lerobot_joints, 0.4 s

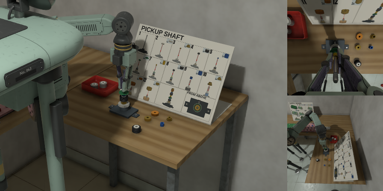R joints -61 103 72 123 69 98 -66, 601 -19 117, 0 0 -100, 0 -100 0, 12. Torso joints 573. Base. Camera -683 -969 953, 73 49 -48, 56 -83 1
{"j1.pos": -61.3, "j2.pos": 102.6, "j3.pos": 71.6, "j4.pos": 123.2, "j5.pos": 69.2, "j6.pos": 97.8, "j7.pos": -65.6, "grip.pos": 10, "t1.pos": 572.8, "forward.pos": 0.0, "left.pos": 0.0, "turn_left.pos": 0.0}

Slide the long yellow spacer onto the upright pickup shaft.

{"j1.pos": -61.2, "j2.pos": 102.6, "j3.pos": 71.7, "j4.pos": 123.2, "j5.pos": 69.3, "j6.pos": 97.7, "j7.pos": -65.6, "grip.pos": 20, "t1.pos": 572.7, "forward.pos": 0.0, "left.pos": 0.0, "turn_left.pos": 0.0}
